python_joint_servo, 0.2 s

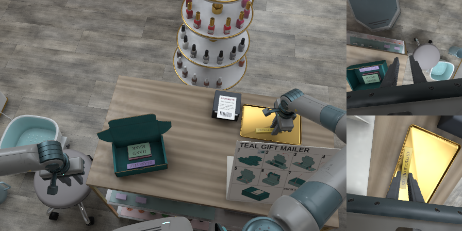R joints 83 67 -118 85 -90 55 -62, 538 -572 58, 1 0 -100, 98 -18 1, 19. L joints 105 51 -124 135 -99 68 -100, 432 254 216, 0 0 -100, 5 100 0, 30. Torso joints 833. Base. Camera 34 -37 1339, 46 -8 -88, -20 -98 -1
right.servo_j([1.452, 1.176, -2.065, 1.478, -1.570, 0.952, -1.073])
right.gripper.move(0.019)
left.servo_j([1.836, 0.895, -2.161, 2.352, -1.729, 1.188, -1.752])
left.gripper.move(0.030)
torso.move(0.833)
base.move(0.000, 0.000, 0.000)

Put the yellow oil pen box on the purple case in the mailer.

right.servo_j([1.533, 1.196, -2.069, 1.526, -1.563, 1.034, -1.056])
right.gripper.move(0.011)
left.servo_j([1.833, 0.894, -2.162, 2.349, -1.733, 1.186, -1.752])
torso.move(0.835)
